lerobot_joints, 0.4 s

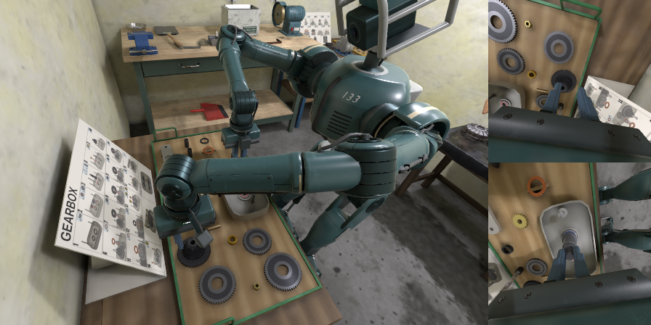R joints 107 23 -107 109 -78 76 -8, 391 -45 141, 0 0 -100, -100 0 0, 15. L joints 110 21 -126 56 -58 78 -64, 606 209 168, 0 0 -100, 100 0 0, 31. Torso joints 363. Base. Camera 622 505 676, -31 -67 -68, -93 36 7
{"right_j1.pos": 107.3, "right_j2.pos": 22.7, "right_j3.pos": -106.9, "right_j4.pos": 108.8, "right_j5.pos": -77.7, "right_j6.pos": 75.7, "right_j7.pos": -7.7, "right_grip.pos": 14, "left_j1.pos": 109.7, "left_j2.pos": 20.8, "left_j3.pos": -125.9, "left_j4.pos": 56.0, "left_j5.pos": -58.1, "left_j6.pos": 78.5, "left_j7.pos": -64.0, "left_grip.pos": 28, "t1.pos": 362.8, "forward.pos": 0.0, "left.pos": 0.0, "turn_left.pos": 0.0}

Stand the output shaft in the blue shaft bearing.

{"right_j1.pos": 107.1, "right_j2.pos": 22.5, "right_j3.pos": -107.0, "right_j4.pos": 108.8, "right_j5.pos": -78.0, "right_j6.pos": 75.5, "right_j7.pos": -7.6, "right_grip.pos": 0, "left_j1.pos": 109.7, "left_j2.pos": 20.8, "left_j3.pos": -125.9, "left_j4.pos": 56.0, "left_j5.pos": -58.1, "left_j6.pos": 78.4, "left_j7.pos": -64.0, "left_grip.pos": 28, "t1.pos": 362.9, "forward.pos": -0.1, "left.pos": 0.1, "turn_left.pos": 0.0}
